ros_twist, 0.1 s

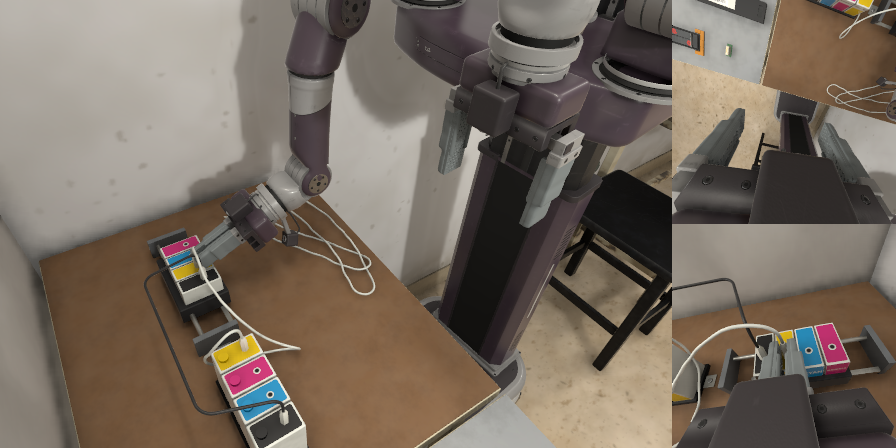R 553 -164 95, 91 -8 -40, -9 -100 -1, 9. L 354 188 373, 0 0 -100, 1 -100 0, 94. Camera 709 386 662, -46 -57 -68, -79 61 1

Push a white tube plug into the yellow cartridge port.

right_twist: {linear: {x: 0.000, y: 0.000, z: 0.000}, angular: {x: 0.00, y: 0.00, z: 0.00}}
right_gripper: {position: 0.024}
left_twist: {linear: {x: 0.000, y: 0.000, z: 0.000}, angular: {x: 0.00, y: 0.00, z: 0.00}}
left_gripper: {position: 0.094}
